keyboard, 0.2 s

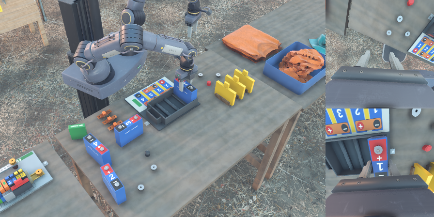R 119 1110 1223, 0 100 0, 77 0 64, 47. L 167 997 1556, 0 100 0, -50 0 -87, 58. Base. Camera 1213, 0 72 69, 100 0 0

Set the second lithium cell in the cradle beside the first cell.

R> r26 s1
